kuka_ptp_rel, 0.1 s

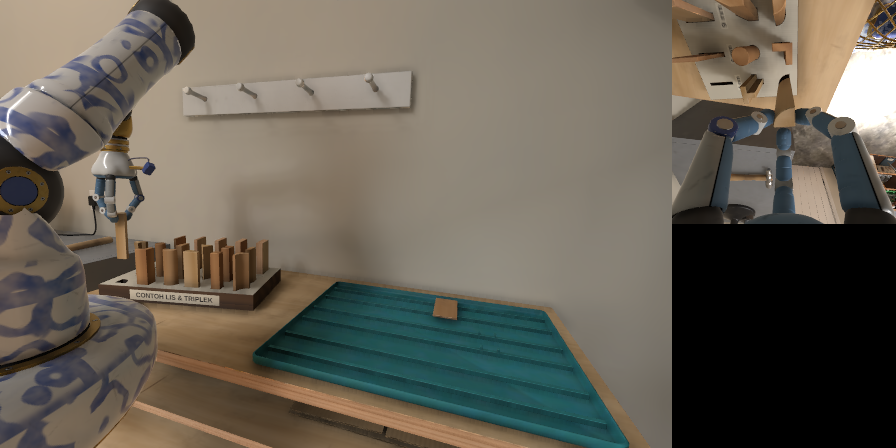R joints 5 42 67 95 -39 70 -90, 417 312 201, -2 2 -100, -94 33 3, 19, tips 0 -20 147, 18 10 147, -11 6 144. Torso joints 589. Base. Camera -142 -452 314, 93 34 -15, 35 -94 3

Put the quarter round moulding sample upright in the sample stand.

PTP_REL {A1 -0.69, A2 0.87, A3 -1.02, A4 0.81, A5 -1.00, A6 -1.59, A7 0.74}
GRIP(4.5)
